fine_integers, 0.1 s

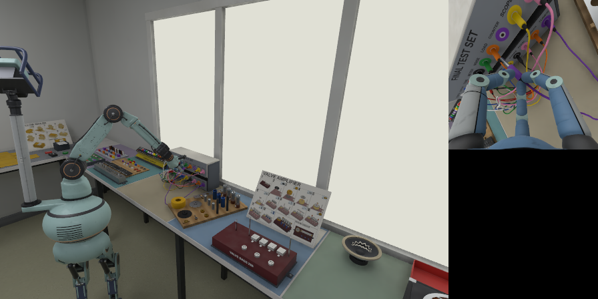R 145 -610 173, 41 -49 -77, -58 51 -64, 12, tips 0 -25 147, 9 1 143, -9 1 143. Base. Camera -1489 -475 857, 92 -25 -31, -26 -97 2
14485,-61035,17259,-10992,25530,-9614,1183,0,-2453,14656,861,66,14341,-855,70,14342,0,0,0

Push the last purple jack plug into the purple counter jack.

15028,-63106,16270,-9296,26094,-9774,0,0,-2450,14661,-463,-43,13666,470,-89,13669,6,-10,2
